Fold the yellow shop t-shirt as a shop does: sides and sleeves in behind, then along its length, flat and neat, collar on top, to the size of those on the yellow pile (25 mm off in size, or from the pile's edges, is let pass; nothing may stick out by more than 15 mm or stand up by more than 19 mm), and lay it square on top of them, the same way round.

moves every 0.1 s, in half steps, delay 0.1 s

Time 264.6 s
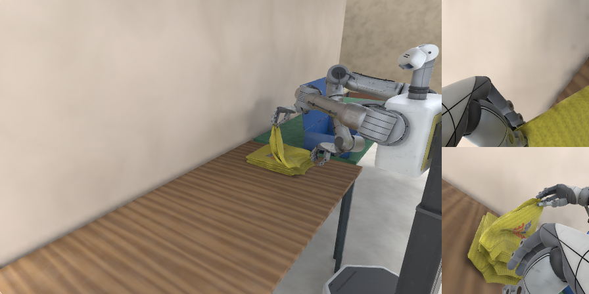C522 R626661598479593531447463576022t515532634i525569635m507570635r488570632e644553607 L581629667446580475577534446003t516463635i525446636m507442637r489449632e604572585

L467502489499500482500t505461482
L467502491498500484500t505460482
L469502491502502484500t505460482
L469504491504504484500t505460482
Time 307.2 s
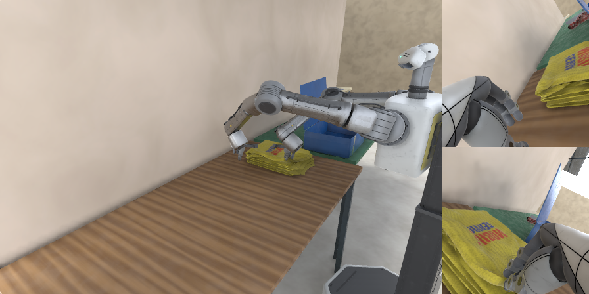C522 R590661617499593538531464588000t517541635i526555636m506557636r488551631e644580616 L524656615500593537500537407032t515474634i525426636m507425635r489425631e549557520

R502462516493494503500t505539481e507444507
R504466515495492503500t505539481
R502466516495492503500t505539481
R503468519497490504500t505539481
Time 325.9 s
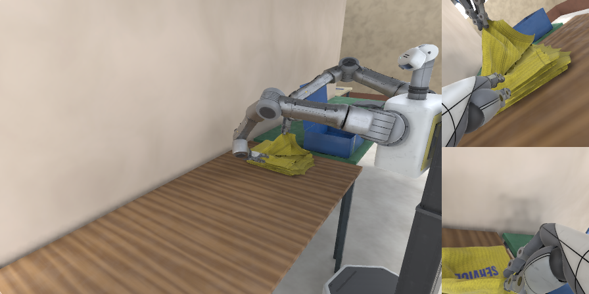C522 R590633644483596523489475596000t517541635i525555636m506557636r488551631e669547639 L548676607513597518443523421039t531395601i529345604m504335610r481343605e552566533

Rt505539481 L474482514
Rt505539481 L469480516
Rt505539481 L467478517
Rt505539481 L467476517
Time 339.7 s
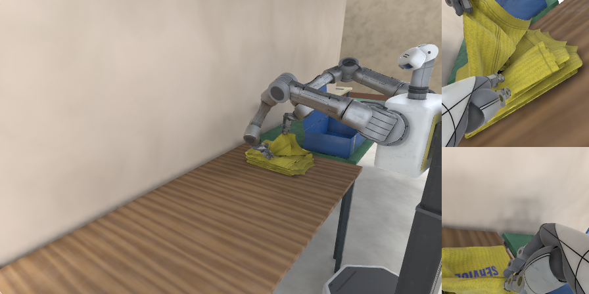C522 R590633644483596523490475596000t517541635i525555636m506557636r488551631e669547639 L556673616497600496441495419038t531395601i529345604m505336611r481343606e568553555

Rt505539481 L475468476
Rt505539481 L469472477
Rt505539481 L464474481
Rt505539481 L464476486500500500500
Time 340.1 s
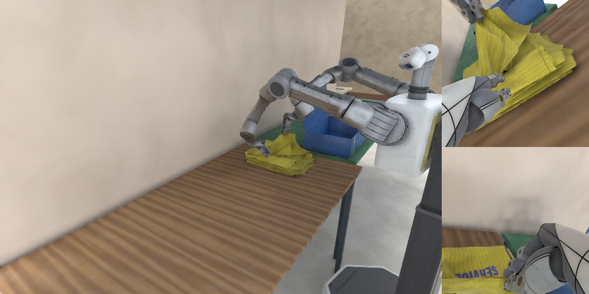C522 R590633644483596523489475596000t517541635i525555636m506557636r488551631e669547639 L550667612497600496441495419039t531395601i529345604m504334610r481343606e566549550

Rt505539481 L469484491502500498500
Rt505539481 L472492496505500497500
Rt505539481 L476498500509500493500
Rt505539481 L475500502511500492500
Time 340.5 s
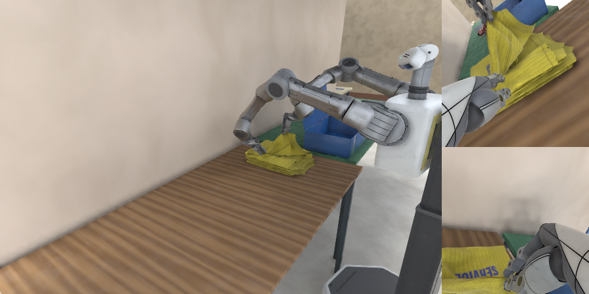C522 R590633644483596523489475596000t517541635i525555636m506557636r488551631e669547639 L543663610498600498441497419039t531395601i529345604m504334610r481343606e563550547

Rt505539481 L475500504511500492500
Rt505539481 L477500507513500492500
Rt505539481 L476502509513500492500
Rt505539481 L476504511513500492500
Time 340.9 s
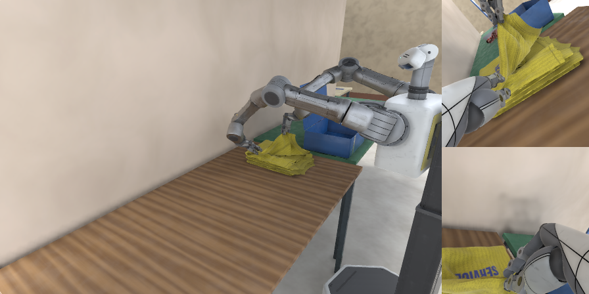C522 R590633644483596523489475596000t517541635i525555636m506557636r488551631e669547639 L537664611505600506441508420039t531395601i529345604m504334610r481343606e558557542

Rt505539481 L478506511511500492500
Rt505539481 L478508511511500492500
Rt505539481 L484506510509498493500
Rt505539481 L491504507507498497500
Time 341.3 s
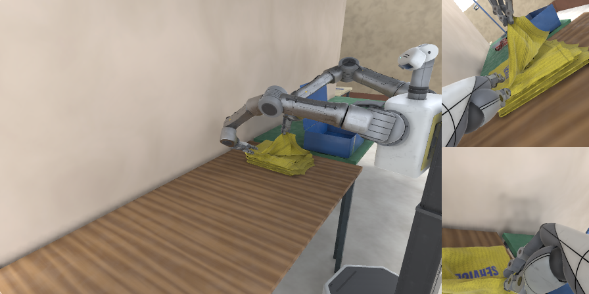C522 R590633644483596523489475596000t517541635i525555636m506557636r488551631e669547639 L532665614512598515442519421039t531395601i529345604m504334610r481343606e555567541

Rt505539481 L497500504504500499500
Rt505539481
Rt505539481
Rt505539481
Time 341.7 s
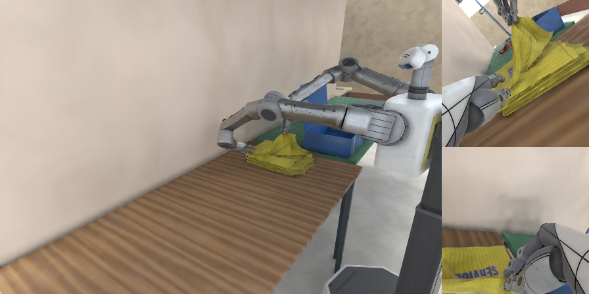C522 R590633644483596523489475596000t517541635i525555636m506557636r488551631e669547639 L530666615514597518442523421039t531395601i529345604m504334610r481343606e555571541

Rt505539481
Rt505539481
Rt505539481 L504496501
Rt505539481 L506496501
Rt505539481 L506496501
Rt505539481
Rt505539481
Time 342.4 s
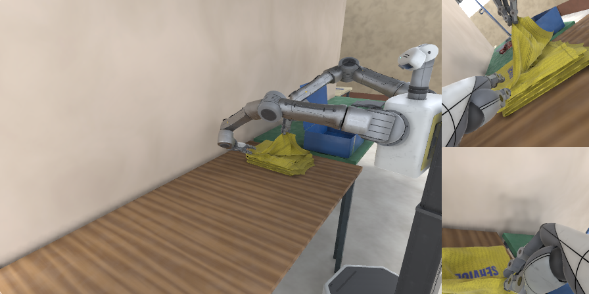C522 R590633644483596523489475596000t517541635i525555636m506557636r488551631e669547639 L530666615514597518443523421039t531395601i529345604m504334610r481343606e555571541

Rt505539481
Rt505539481
Rt505539481
Rt505539481 Le511510522
Rt505539481 L502496500
Rt505539481 L495494507
Rt505539481 L486492512
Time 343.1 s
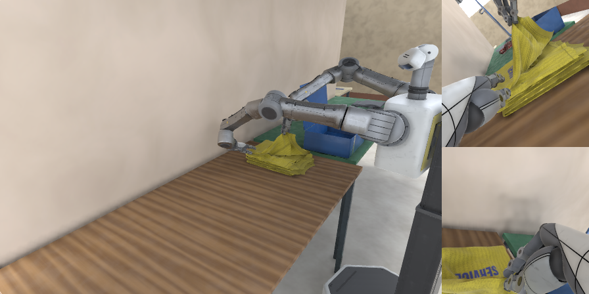C522 R590633644483596523489475596000t517541635i525555636m506557636r488551631e669547639 L530666615514597518443523421039t531395601i529345604m504334610r481343606e556570543

Rt505539481 L479488521
Rt505539481 L472486526
Rt505539481 L471484530
Rt505539481 L475486529502500502500
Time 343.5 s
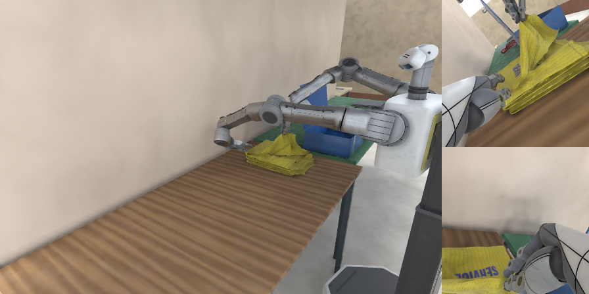C522 R590633644483596523489475596000t517541635i525555636m506557636r488551631e669547639 L525664620514597518442523421039t531395601i529345604m504334610r481343606e558577547

Rt505539481 L485488520
Rt505539481 L495492505e548602542
Rt505539481 L503496494e536572528
Rt505539481 Le515528510
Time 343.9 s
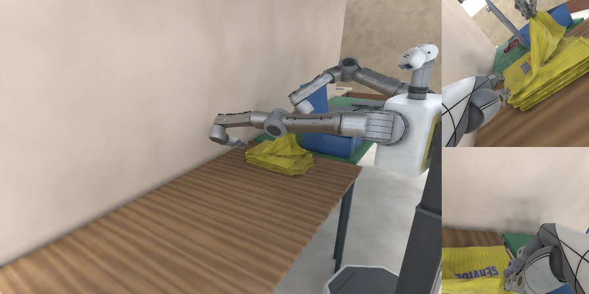C522 R590633644483596523490475596000t517541635i525555636m506557636r488551631e669547639 L520662625514597519442523422039t531395601i529345604m504334610r481343606e565595555

Rt505539481
Rt505539481
Rt505539481
Rt505539481
Rt505539481 Le491486495
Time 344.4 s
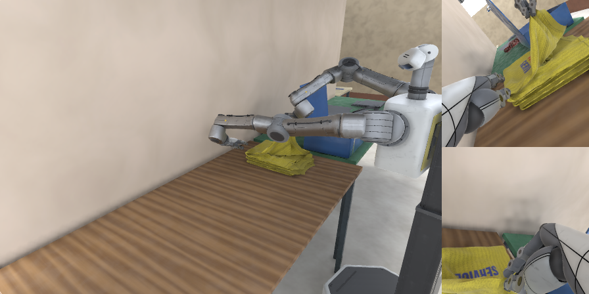C522 R590633644483596523489475596000t517541635i525555636m506557636r488551631e669547639 L519662624513597519442523422039t531395601i529345604m504334610r481343606e567600557

Rt505539481
Rt505539481
Rt505539481
Rt505539481
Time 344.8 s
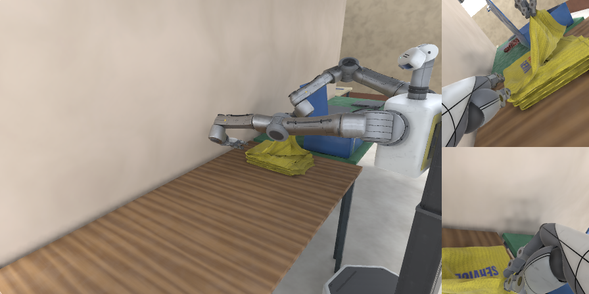C522 R590633644483596523489475596000t517541635i525555636m506557636r488551631e669547639 L519662625513597519442523422039t531395601i529345604m504334610r481343606e566598556

Rt505539481
R504498499500502500500t505539481
R504498499502504500500t505539481
R503500494502506502500t505539481
R503502492502508502500t505539481
R503504490502508502500t505539481
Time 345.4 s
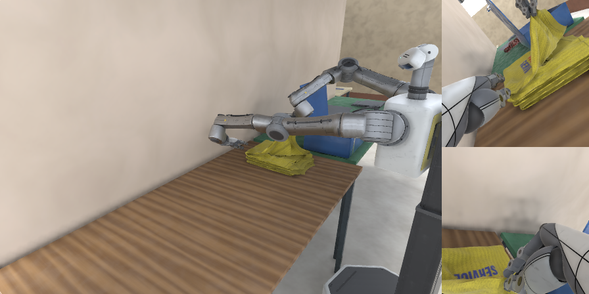C522 R590633643483595525493474596000t517541635i525555636m506557636r488551631e668548638 L519662625513597519442523422039t531395601i529345604m504334610r481343606e567598556

R504506488503510505500t505539481
R504508484503510505500t505539481
R505508482501510504500t505539481
R503508482502510502500t505539481
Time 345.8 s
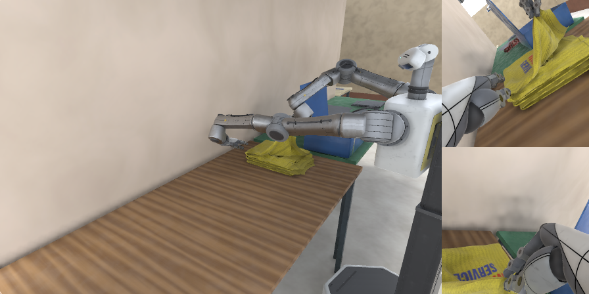C522 R590635641482594528501472596000t517541635i525555636m506557636r488551631e665549636 L519662625513597519442523422039t531395601i529345604m504334610r481343606e567598556

R503508480502510502500t505539481
R501510478500510500500t505539481
R502512474500510500500t505539481
R502514470500510500500t505539481
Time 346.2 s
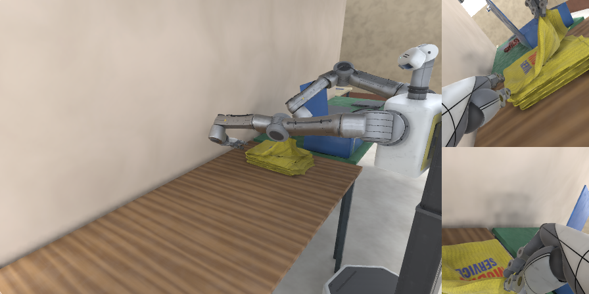C522 R590637637484594530508471595000t517541635i525555636m506557636r488551631e661552633 L519662625513597519442523422039t531395601i529345604m504334610r481343606e567598556

R501516468498508498500t505539481
R499516469498508498500t505539481
R500518472500510500500t505539481
R502518474500510500500t505539481
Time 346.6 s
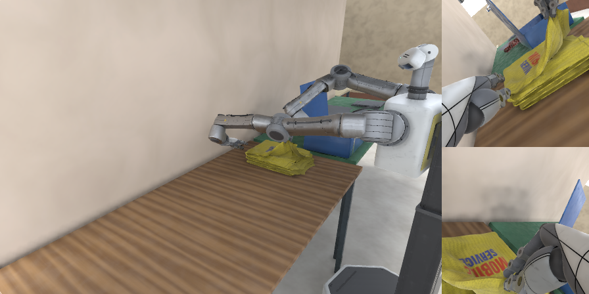C522 R590641630487594530514472595000t517541635i525555636m506557636r488551631e656556629 L519662625513597519442523422039t531395601i529345604m504334610r481343606e567598556

R502518476500508498500t505539481
R502520476500508498500t505539481
R502522476500510498500t505539481
R501522478502510498500t505539481
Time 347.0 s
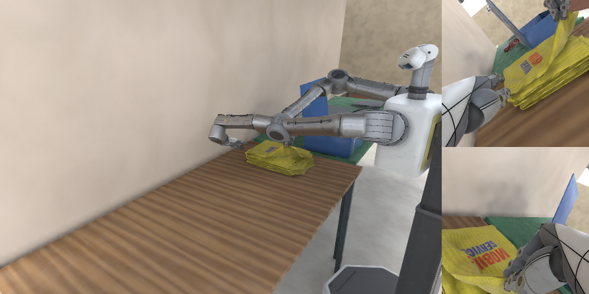C522 R590646625490594531520471594000t517541635i525555636m506557636r488551631e651560624 L519662625513597519442523422039t531395601i529345604m504334610r481343606e567598556

R499524480502508498500t505539481
R501524480501508496500t505539481
R503526482501508496500t505539481
R501526482502508498500t505539481
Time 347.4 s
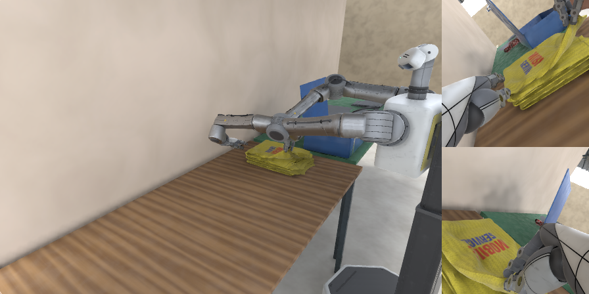C522 R589651621494594533525470592000t517541635i525555636m506557636r488551631e647566620 L519662625513597519442523422039t531395601i529345604m504334610r481343606e567598556

R499526482504506499500t505539481
R498526484505504497500t505539481
R500526484503504496500t505539481
R504526486503506496500t505539481
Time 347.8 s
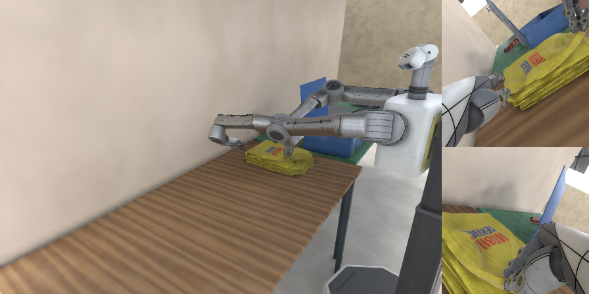C522 R589658617498593535529467590000t517541635i525555636m506557636r488551631e643572614 L519662625513597519442523422039t531395601i529345604m504334610r481343606e567598556

R505528491504506499500t505539481e492542487
R507530493502504498500t505539481e497550493
R509528493502502498500t505539481e500554500
R511528494502502498500t505539481e504552503 Le495494495
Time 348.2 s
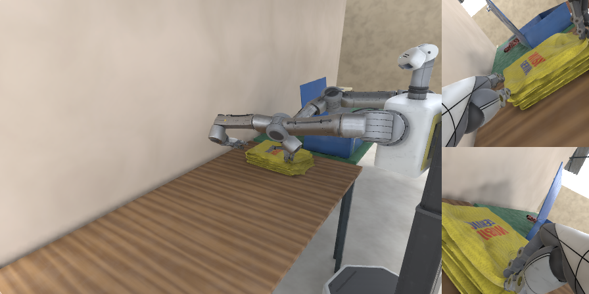C522 R589663615501593537532464588000t517541635i525555636m506557636r488551631e642580611 L519662625513597519442523422039t531395601i529345604m504334610r481343606e567598556

R511526494502502498500t505539481e504550501
R509520495t505539481e504540501
R509514497t505539481e502532500
R506508499500500500500t505539481
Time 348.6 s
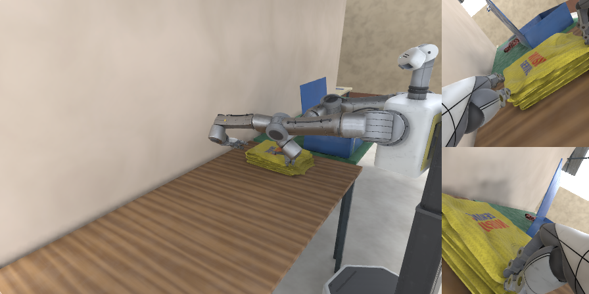C522 R591669614503592538532463587000t517541635i525555636m506557636r488551631e643590612 L519662625513597519442523422039t531395601i529345604m504334610r481343606e566598556

Rt505539481
Rt505539481
Rt505539481
Rt505538481
R504498499498500502500t504530486i496484493m500493496r500504501
R503498496493500503500t500509495i499502499m500505498r500512501
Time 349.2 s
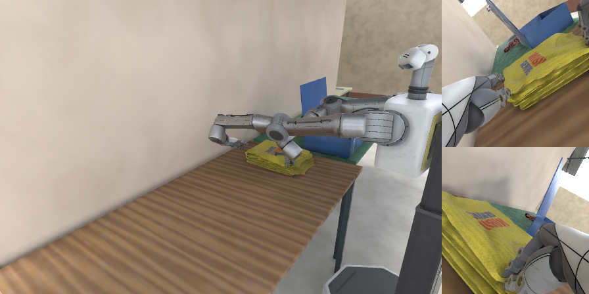C522 R591670614503592538532463587000t517541635i526555636m506557636r488551631e643591613 L519662625513597519442523422039t531395601i529345604m504334610r481343606e567598556

R503498496490500502500t498488499i499516500m500516500r500525502
R503498496490498502500t497483500i497522500m500516500r500519501e504494511
R503496496489498504500t497480501i498520499m500513500r500510499e503486509 Le494490497
R501496496489500504500t499491500i499508499m500505499r500503498
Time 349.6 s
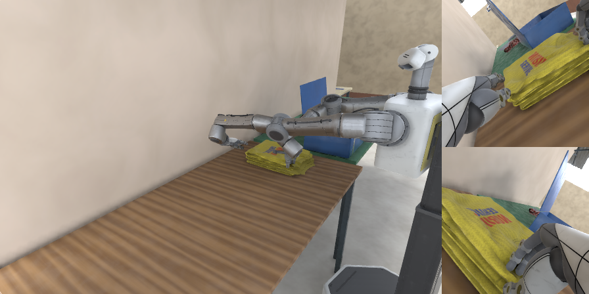C522 R591670613501594533532469589019t516534634i526568636m506571636r488573633e644590615 L519662625513597519442523422039t531395601i529345604m504334610r481343606e567599556

R501496496490500502500t500498500i500501500m500501500e505486509
R503498496490498502500t500501500
R503496496491498503500e498484502
R503498494m500499500 Le498500498
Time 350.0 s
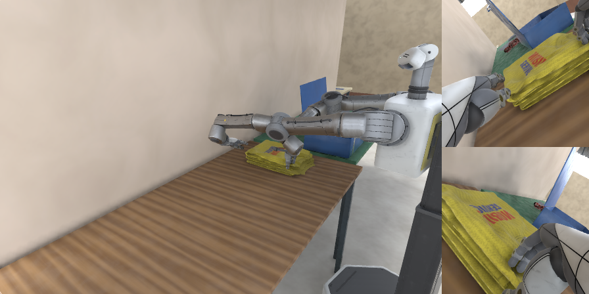C522 R590670612499597525532476592034t514526634i525575635m507576635r488575631e645587617 L519662625513597519442523422039t531395601i529345604m504334610r481343606e566597556

R501496494
R501498494
hold
R502498500
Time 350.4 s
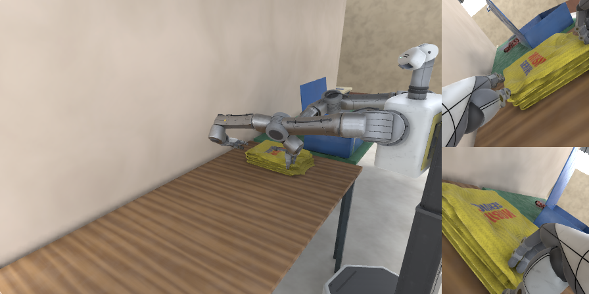C522 R590670611498597523532478592033t515526634i525575635m506575635r488575631e645585616 L519662625513597519442523422039t531395601i529345604m504334610r481343606e566597556

R502488500
R502476498
R503466496500498502500 L511494494
R503460496500496502500
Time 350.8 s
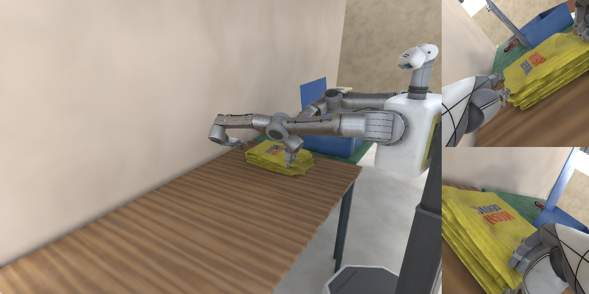C522 R590668610498597523532478592033t515526634i525575635m506575635r488575631e645584617 L519662625513597519442523422039t531395601i529345604m504334610r481343606e566597556

R507462495502490502500
R516466490502484502500
R522470487502482502500
R525474483504480503500
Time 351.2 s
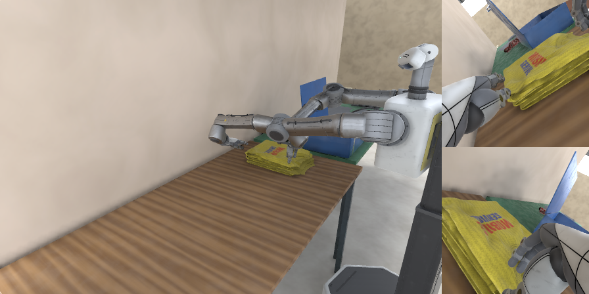C522 R592659609494597524524478595033t515526634i525575635m506575635r488575631e646577619 L519662625513597519442523422039t531395601i529345604m504334610r481343606e567599556

R525482483504480503500
R525490483504482503500
R526494486502482498500
R526496490503480494500
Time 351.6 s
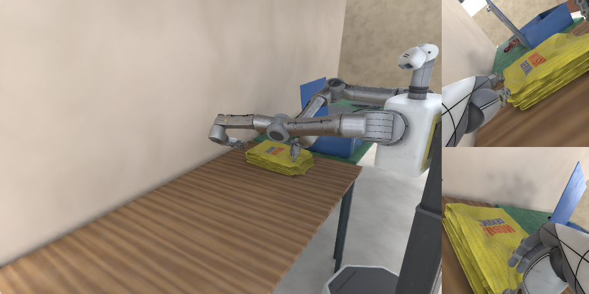C522 R596656605488596525510476597033t515526634i525575635m506575635r488575631e648571622 L519662624513597519442523422039t531395601i529345604m504334610r481343606e567599556

R526500492505482495500
R525500494505482495500
R527498496503482494500
R529498496503482494500
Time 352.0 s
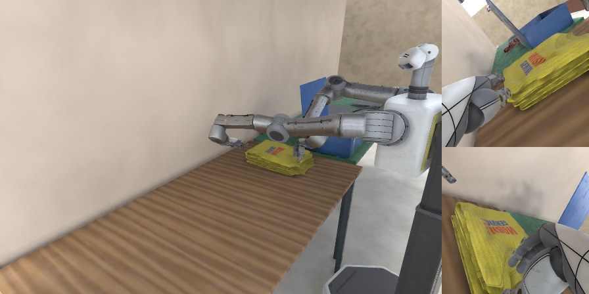C522 R601656604489596526495473596033t515526634i525575635m506575635r488575631e649568623 L519662624513597519442523422039t531395601i529345604m504334610r481343606e567599556

R531500497503482494500
R531502497505480495500
R531502499505480495500
R533500497503482494500
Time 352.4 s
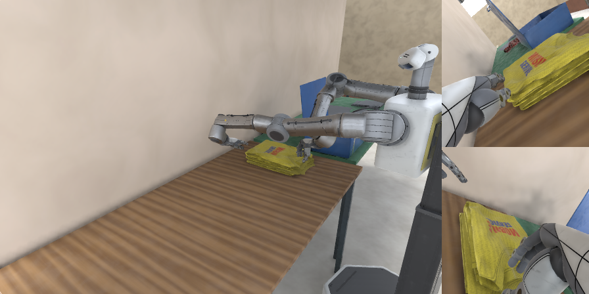C522 R606657603488596527482471594033t515526634i525575635m506575635r488575631e650565624 L519662625513597519442523422039t531395601i529345604m504334610r481343606e567599556

R533500497503482494500
R531502495505482495500
R532502491505482497500
R534504489504482499500
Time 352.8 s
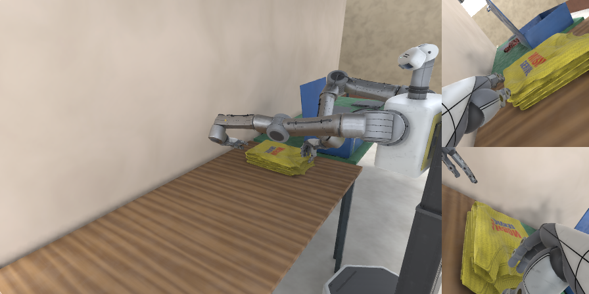C522 R613657603488595528468469590033t515526634i525575635m506575635r488575631e651562625 L519662624513597519442523422039t531395601i529345604m504334610r481343606e567599556

R536506487506480501500
R536508487506482503500
R534510487506482503500
R534512487504482503500
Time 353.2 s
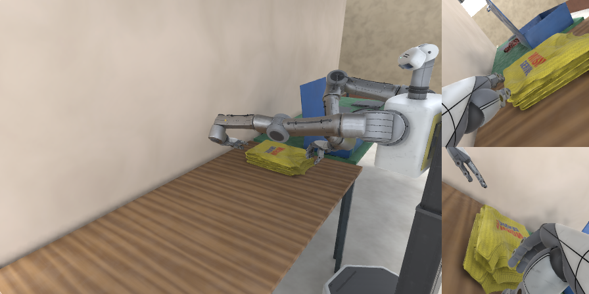C522 R620659600484594530456466583033t515526634i525575635m506575635r488575631e651562624 L519662624513597519442523422039t531395601i529345604m504334610r481343606e567599556

R528510488504486503500
R522506491504492501500
R513502496502496500500
hold
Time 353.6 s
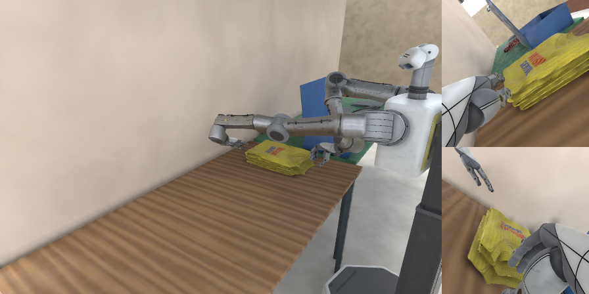C522 R625661598479593531447463576033t515526634i525575635m506575635r488575631e649564621 L519662624513597519442523422039t531395601i529345604m504334610r481343606e567599556

hold
L512488504500498500500e472440482
L512484498498492500500e458394467
L516474488496486501500e463386464
